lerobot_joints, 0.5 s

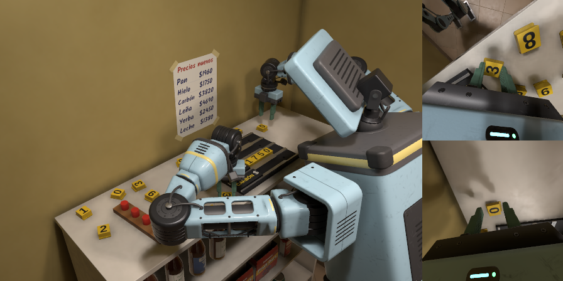R joints 137 14 -125 56 -54 81 110, 635 -169 62, 1 1 -100, -98 -20 -1, 44. L joints 107 63 -73 132 -83 100 -149, 363 262 21, -1 -1 -100, 63 78 -1, 33. Torso joints 442. Base. Camera -335 820 766, 70 -50 -52, -59 -81 -1
{"right_j1.pos": 136.6, "right_j2.pos": 14.2, "right_j3.pos": -125.0, "right_j4.pos": 55.7, "right_j5.pos": -54.4, "right_j6.pos": 81.3, "right_j7.pos": 109.7, "right_grip.pos": 40, "left_j1.pos": 107.2, "left_j2.pos": 62.8, "left_j3.pos": -73.4, "left_j4.pos": 131.9, "left_j5.pos": -83.2, "left_j6.pos": 100.2, "left_j7.pos": -149.4, "left_grip.pos": 30, "t1.pos": 442.3, "forward.pos": 0.0, "left.pos": 0.0, "turn_left.pos": 0.0}

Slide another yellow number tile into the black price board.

{"right_j1.pos": 136.4, "right_j2.pos": 14.2, "right_j3.pos": -125.0, "right_j4.pos": 55.6, "right_j5.pos": -54.4, "right_j6.pos": 81.3, "right_j7.pos": 109.6, "right_grip.pos": 40, "left_j1.pos": 113.8, "left_j2.pos": 55.7, "left_j3.pos": -73.1, "left_j4.pos": 128.5, "left_j5.pos": -76.7, "left_j6.pos": 102.8, "left_j7.pos": -129.0, "left_grip.pos": 22, "t1.pos": 442.7, "forward.pos": 0.1, "left.pos": -0.2, "turn_left.pos": 0.0}
